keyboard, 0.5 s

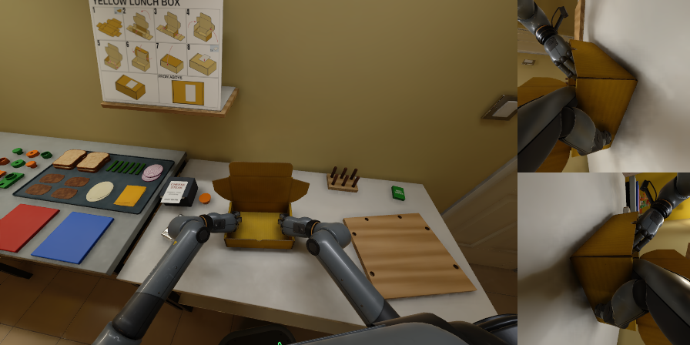R 123 677 371, 4 73 69, -100 1 6, 4, tips 17 38 123, 25 58 123, 6 59 124, -14 59 121. L -116 676 384, 2 73 68, -100 -1 4, 4, tips 15 -40 122, 25 -60 123, 6 -60 124, -14 -60 121. Base. Camera 1503, 0 72 69, 100 0 0

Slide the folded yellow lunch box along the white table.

R> d5 w15 x4 thumb 0 -2 1 index 0 1 1 middle 0 1 0 L> d5 w16 x4 thumb -1 1 1 index 0 -1 1 middle 0 -1 0
